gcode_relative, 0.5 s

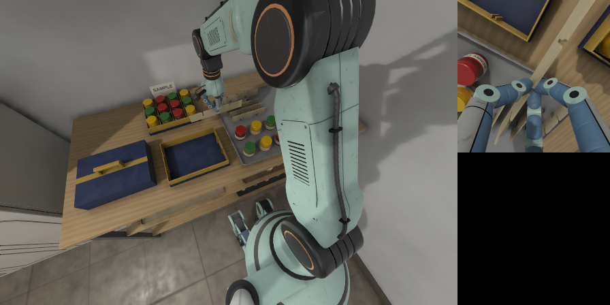R 510 47 946, -3 -1 -100, 100 -2 -3, 0, tips 0 -10 146, 6 4 146, -6 4 146. Base. Camera 36 185 1433, 44 -19 -88, -39 -92 0

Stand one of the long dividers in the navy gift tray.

G91 G1 X-55.9 Y98.6 Z0.1 A0.1 B0.7 C0.0 S0.6
